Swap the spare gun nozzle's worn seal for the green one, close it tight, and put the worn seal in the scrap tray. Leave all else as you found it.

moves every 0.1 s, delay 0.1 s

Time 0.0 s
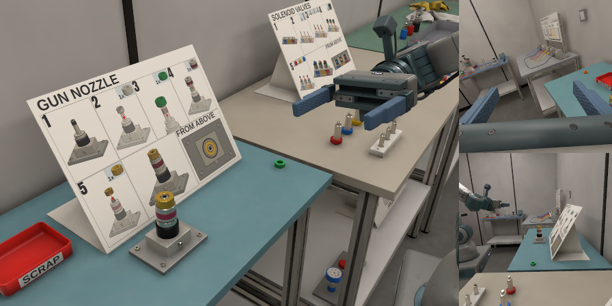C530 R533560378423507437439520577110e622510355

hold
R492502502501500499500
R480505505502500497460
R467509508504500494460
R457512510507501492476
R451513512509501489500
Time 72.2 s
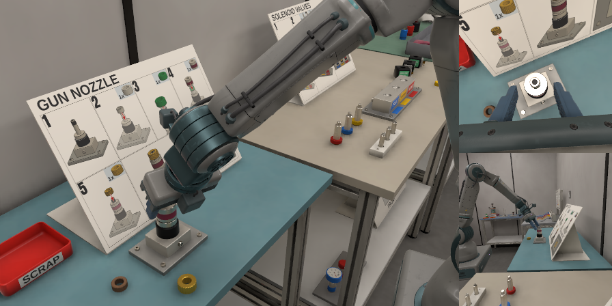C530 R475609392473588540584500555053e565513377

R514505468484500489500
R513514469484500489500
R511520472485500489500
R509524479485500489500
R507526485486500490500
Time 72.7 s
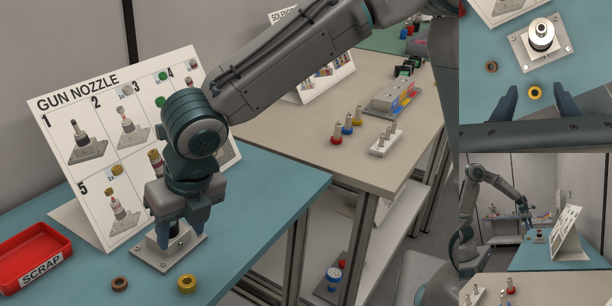C530 R481617377492599513584500555053e561516384

R505523492489500492500
R502516496492500495500
R501508498
hold
hold
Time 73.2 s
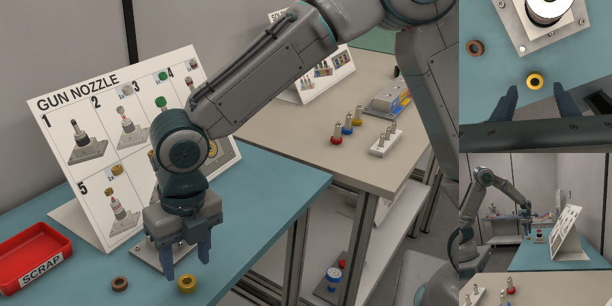C530 R482625374500600500584500555053e556521390

hold
R499505500
R499511500500500500492
R499515500
R499515501
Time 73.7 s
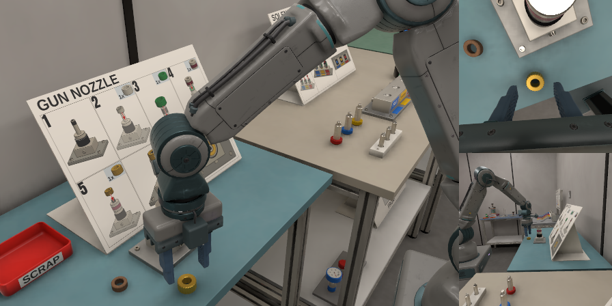C530 R482628374500600500584500555045e553522391

R499513501
R500511500
R501507500
R500504500
hold
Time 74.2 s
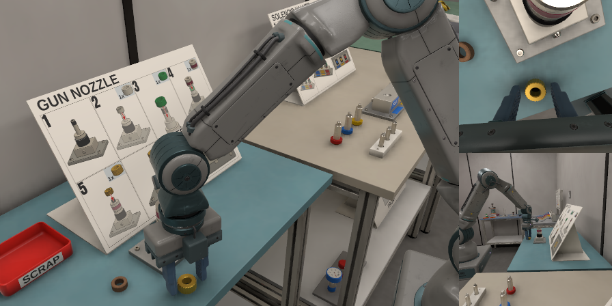C530 R482634374500600500584500555045e551524392

R500500500
R501499500500500500460
R500500500500500500460
R500500500500500500460
R500500500500500500490
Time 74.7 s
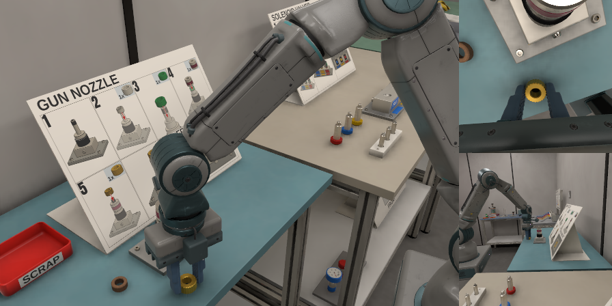C530 R482634374500600500584500555030e551524392

R500500500500500500490
R500500500500500500490
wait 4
R500487501500497500500
R499472502500494500500
R498459506500492500500
R496452512500490500500
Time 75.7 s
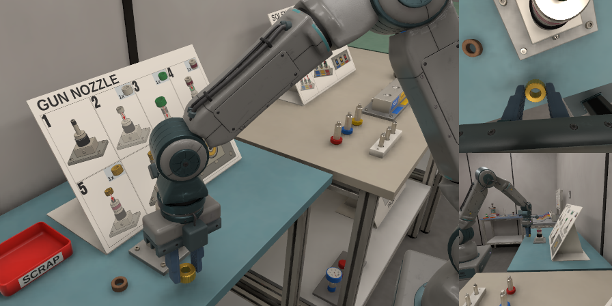C530 R481623375499600500579500561030e556521391

R494450520499489500500
R491454527499488500500
R488462533500488499500
R487470536501489499500
R489483531500492500500
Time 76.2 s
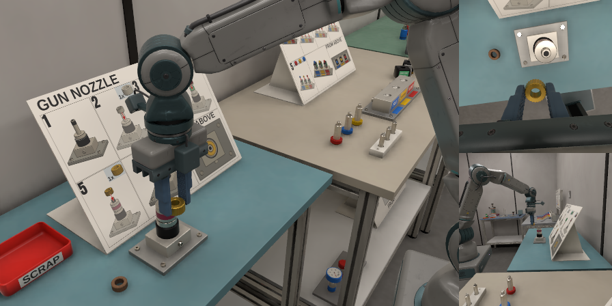C530 R476599392500600500563500578030e561520395

R492495523500495500500
R496500512
hold
hold
hold
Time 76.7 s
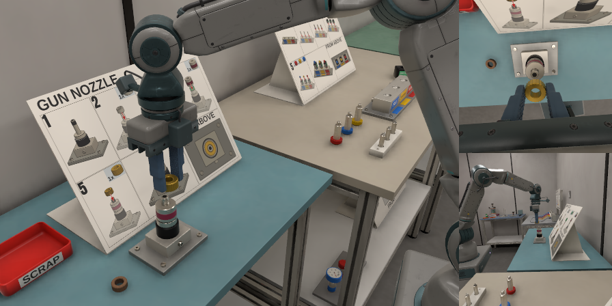C530 R475599397500600500560500580030e560522398

R497504501
R495508503
R494510504
R495510503
R497509502500502501500
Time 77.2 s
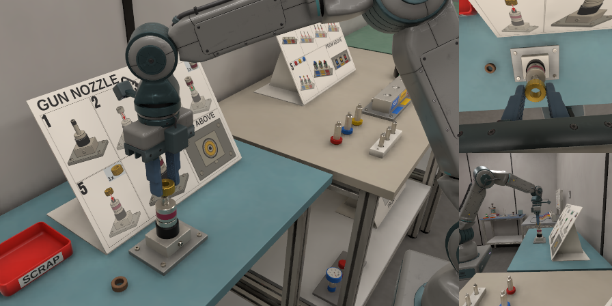C530 R472603398500600500561500579030e557524400

R499507501500504501500
R501506500500509500500
R501506500500514500500
R500507500500516500500
R500507500500515499500
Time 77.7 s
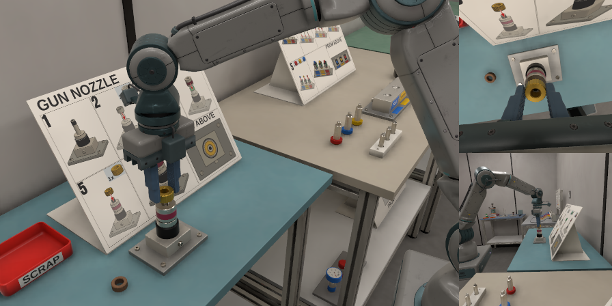C530 R472607399500600500577500564030e557524399

R500504499500509500500
hold
hold
hold
R500501500499523499500
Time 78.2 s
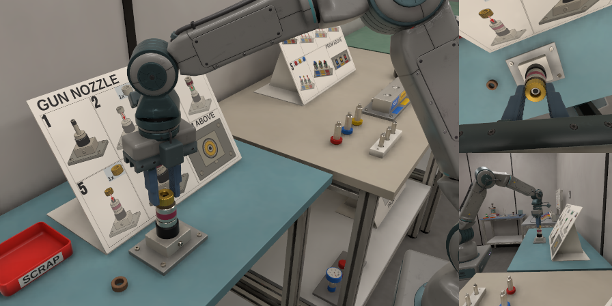C530 R472608399499600500580500560030e556524398

R500501500499546499500
R500501500500554500500
R500501500500555500500
R500501500500555500500
R500501500500555500500e498497490
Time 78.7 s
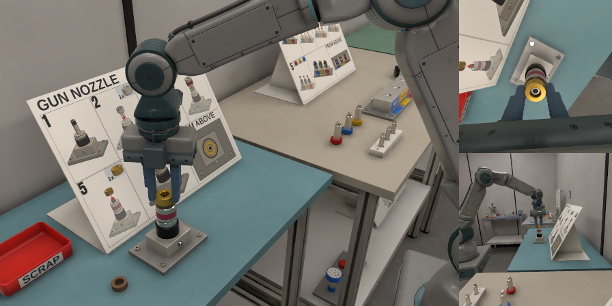C530 R472608399500600500591501459030e555521391

R501501500499555499500
R501501500499555500500
R501501500500555499500
R501501500500554499500
R501501500499554499500
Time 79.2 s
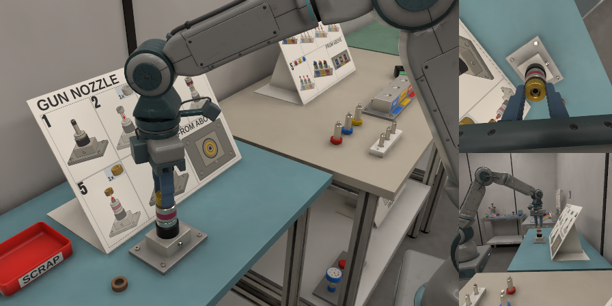C530 R472608399500600501521501402030e554520385

R501501500499555500500
R501501500499555500500
R501501499499555499500
R501501499499555499500
R501501499499555500500
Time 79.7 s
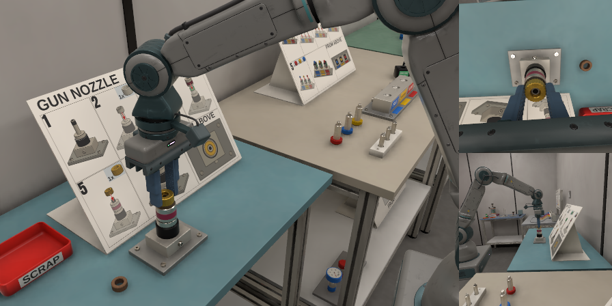C530 R472608399500600501419500441030e553519379

R500501499499555500500
R500501499499555500500
R500501500499555500500
R500501500499555500500
R500500500499555500500
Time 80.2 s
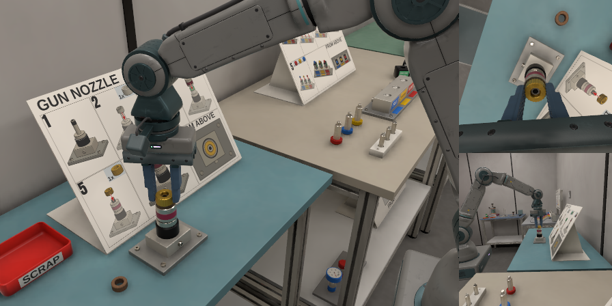C530 R472608399501600500408500540030e551519374

R500500500499555500500
R500500500499554500500e499500495
R500500500500554500500
R500500500500555500500
R500500500499552500500
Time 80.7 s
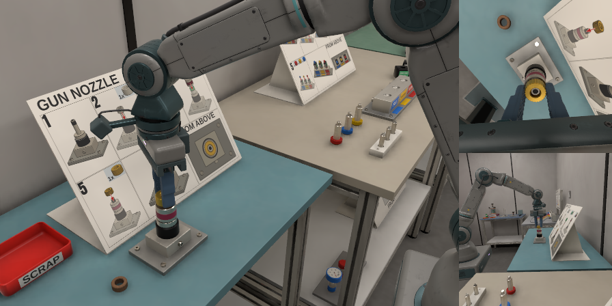C530 R472608399500600500487500599030e550519369

R500500500499532500500
hold
hold
R500500500499500500500
R500501500500500500515
R500501500500500500510
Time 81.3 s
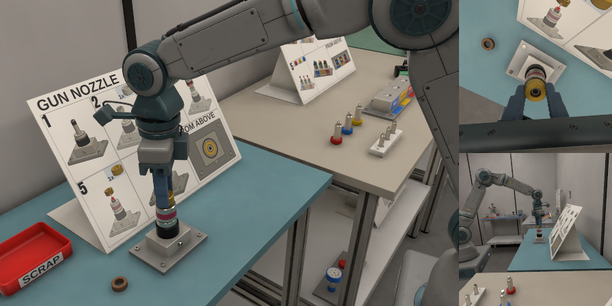C530 R472608398500600500506500600030e549519368

hold
hold
R500499500500496500500
R500499500500477500500
R500500500500457500500
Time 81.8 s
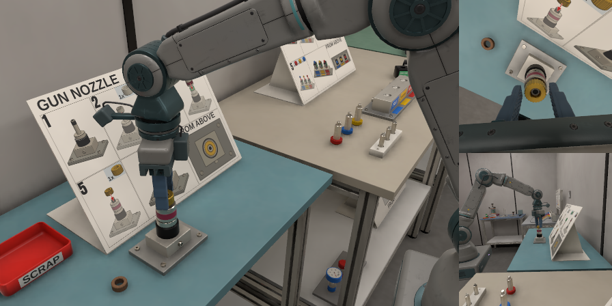C530 R472608398500600500499500600040e549519369

R500500500500447500500
R500500500500445500500
R500500500500445500500
R500500500500445500500
R500499500500445500500
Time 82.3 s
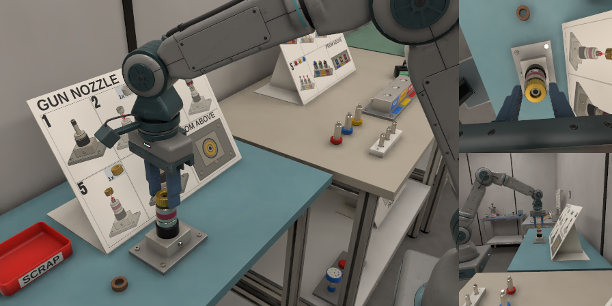C530 R472608398500600500410500544040e551519373

R500499500500445500500
R500500500500445501500
R501501500500445500500
R501500500500446500500
R500500500500446500500
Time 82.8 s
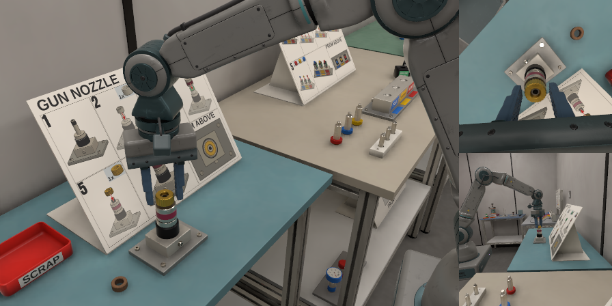C530 R472608398500600500412500453040e552519378

R500500500500445500500e503501513
R500500500500445500500
R500500501500445501500
R500500500501445501500
R500499500501445500500
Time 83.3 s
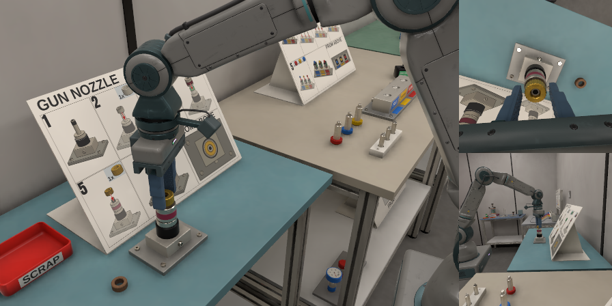C530 R472608399500600500496500400040e554519384

R500499500500445500500
R500500500500446500500
R501500500500446500500
R500500500500445500500
R500500500500445501500
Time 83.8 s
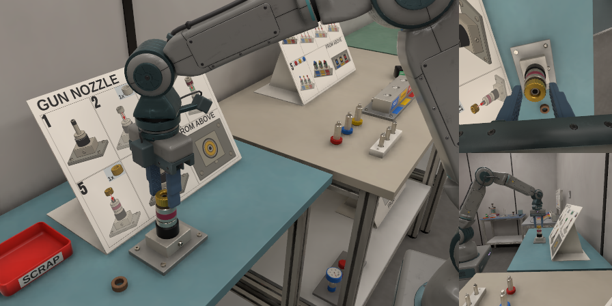C530 R472608398500600500589500455040e555521390

R500500500500445501500
R500500500501445500500e502506516
R500500500501445500500
R500500500500449500500
R500500500500469500500
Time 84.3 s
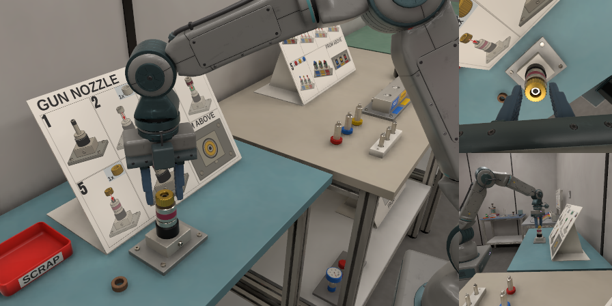C530 R472608398500600500585500553040e556524398

R500500500500489501500
hold
R501500500500501500460
hold
hold
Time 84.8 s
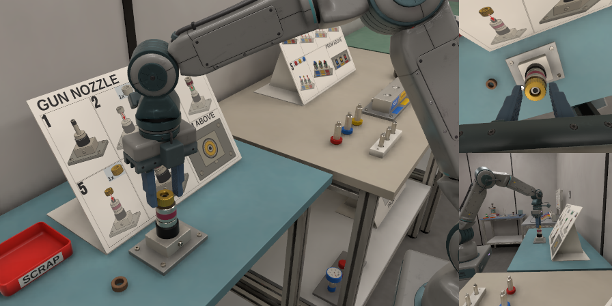C530 R472608398500600500580500560031e556524399

hold
R500500500500504500500
R500500500500523500500
R500500500499543500500
R500500501499553500500
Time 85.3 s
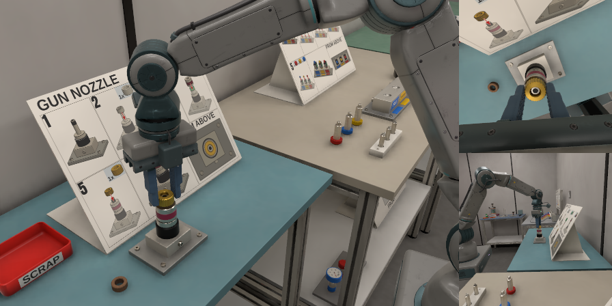C530 R472608398500600500595500530031e556523396

R500500501500555499500
R500500501500555499500
R501500501500555500500
R501500501500555499500
R501500501499555499500
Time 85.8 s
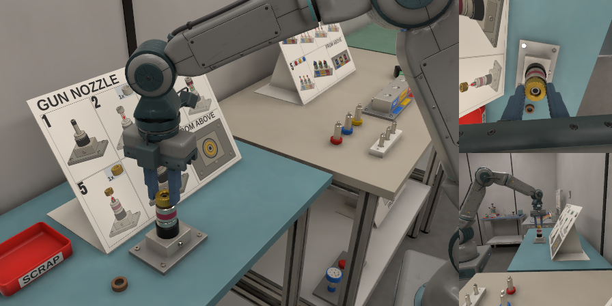C530 R472608398499600500574501433031e555520388

R501500501499555499500
R501500500499555499500
R502500500499555499500
R502500500499555499500
R502500500499555499500
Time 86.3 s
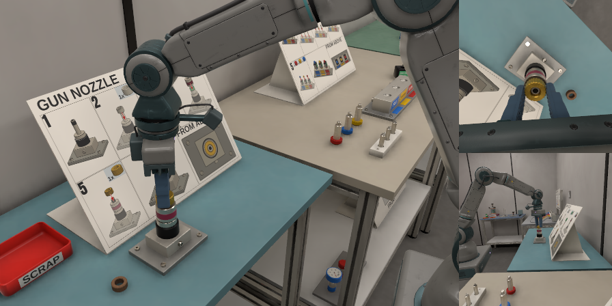C530 R472608399500600501479501402031e553519382

R502500500499554499500
R502500499499554500500e499500495
R501500499499555500500
R501500499499555500500
R501500499499555500500
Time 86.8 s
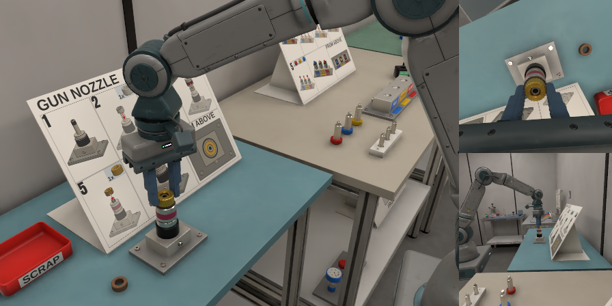C530 R472608399500600501405500468031e552519377

R501500499499555500500
R501500499499555500500
R500500499499555500500
R500500499499555500500
R500500499499555500500
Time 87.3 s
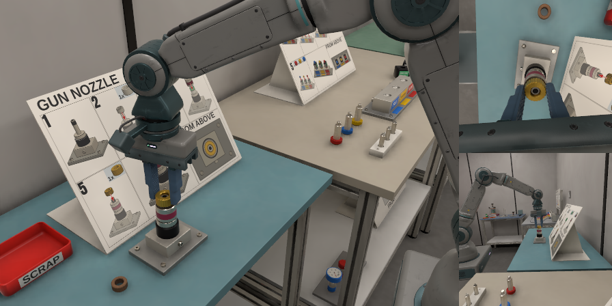C530 R472608399500600500425500566031e551519372

R499500499499554500500
R499500499499554500500
R499500500499551500500
R499500500499532500500
hold
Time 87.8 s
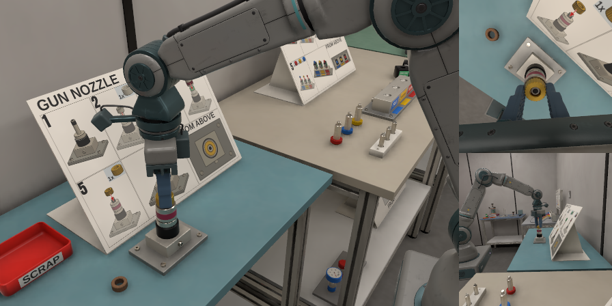C530 R473608398500600500502500600031e549519368

R499500500500502500500
hold
hold
R499500500500499500514
R499500500499499500509
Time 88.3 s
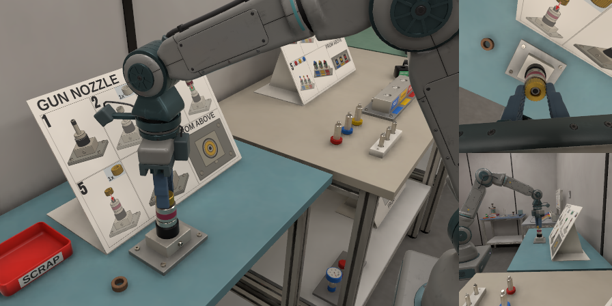C530 R472608398500600500507500600044e549519368

hold
hold
R500500500500496500500
R500500500501477500500
R500500500501456500500
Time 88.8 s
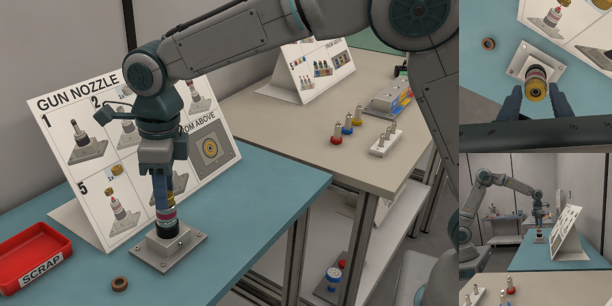C530 R472608398500600500500500600040e549519368

R500499500500447500500
R500499500500445500500
R501500500500445501500
R501500500500445501500
R500500501500445500500
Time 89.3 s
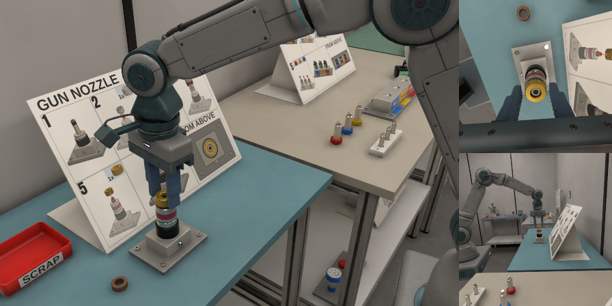C530 R472608398500600500415500553040e551519373

R500500501501445500500
R500500500500445500500
R500499500500445500500e503500513
R500500500500445500500
R500500500500446500500
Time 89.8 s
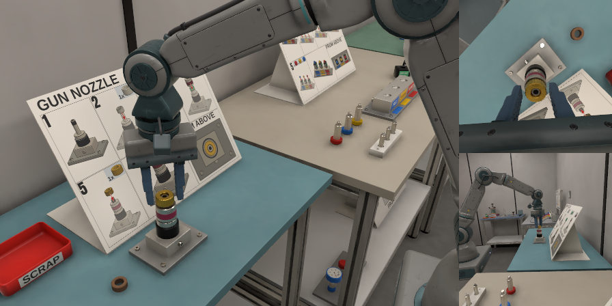C530 R472608399500600500412500453040e552519379

R500500499501446500500
R500500500501445500500
R500501500500445500500
R500501501500445500500
R500500500500445500500
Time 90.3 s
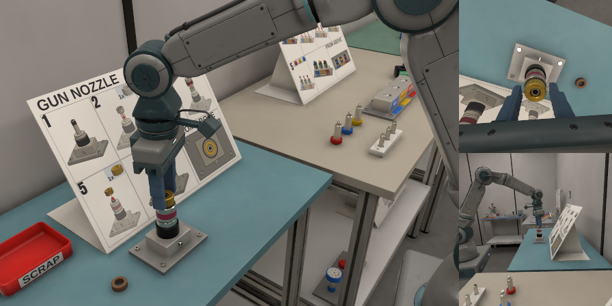C530 R472608398500600500495500400040e553520384

R501499500500445500500
R500500500500445501500
R500500500500445501500
R500500500501446500500
R500500500501446500500e502505515
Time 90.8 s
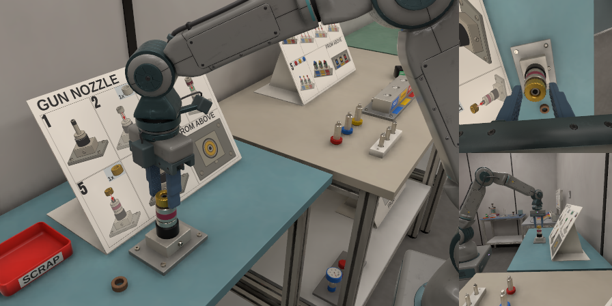C530 R472608398500600500589500455040e555521390

R500500500500445500500
R501500501500445500500
R500500500500445500500
R500500499500449500500
R500500500500469501500
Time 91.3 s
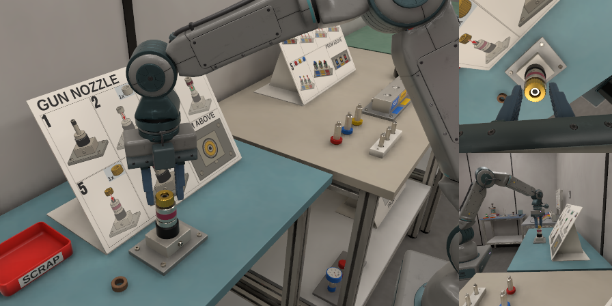C530 R472608398500600500585500553040e556524398

R500500500500489501500
hold
R500500500500500500460
hold
hold
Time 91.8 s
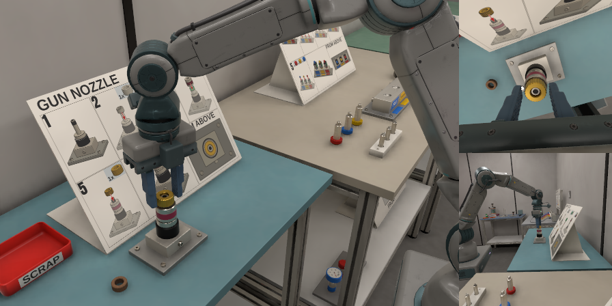C530 R472608399499600500579500561031e556524399

hold
R500500500500504500500
R500500500500524499500
R500500500500544499500
R500500500500553500500
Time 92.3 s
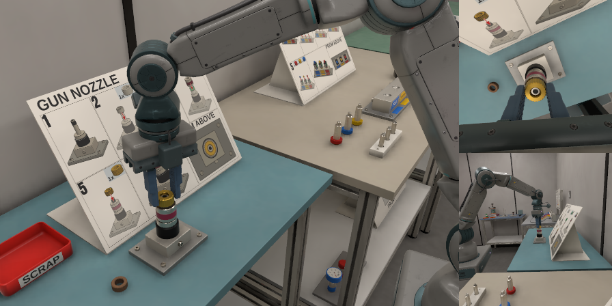C530 R472608398500600500595500530031e556523396

R500500500500555500500
R500500500500555499500
R501500500499555500500
R501500500499555500500
R501500500500555499500
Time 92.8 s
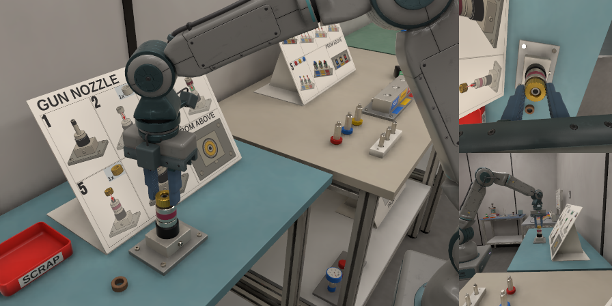C530 R472608398499600500574501433031e555520388

R501500500500555499500
R501500500499555499500
R501500500499555499500
R501500500499554499500
R501500500499554500500
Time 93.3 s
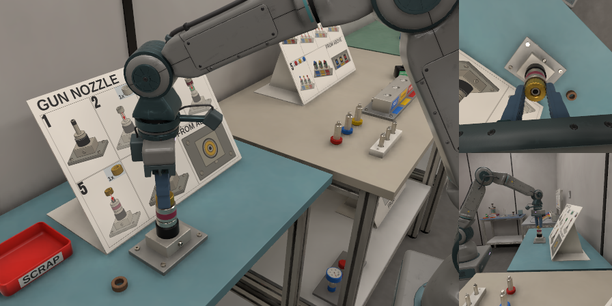C530 R472608399500600501490501401031e553519382

R501500500499555500500e499499494
R501500500499555500500
R501500499499555500500
R501500499499555500500
R501500499499555500500
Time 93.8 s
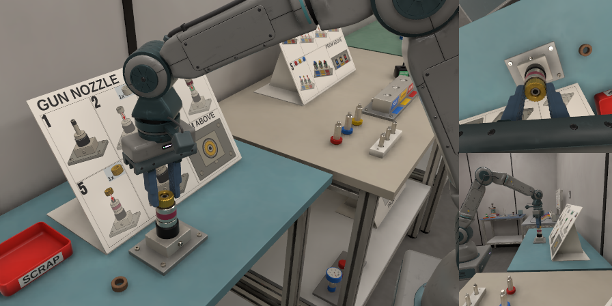C530 R472608399500600501405500468031e552519377

R501500499499555500500
R500500499499555500500
R500500499499555500500
R500500500499555500500
R500500500499554500500
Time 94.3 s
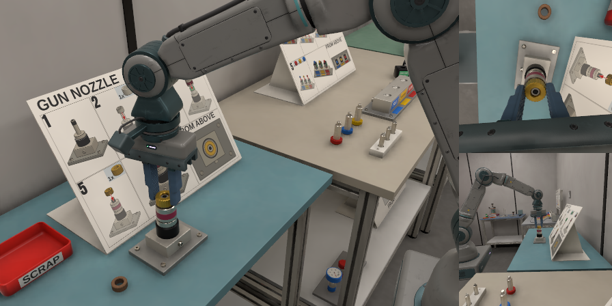C530 R472608399500600500425500566031e550519372

R500500500500554500500
R500500500500555500500
R500500500500552500500
R500499500499532500500
R500499500499511500500
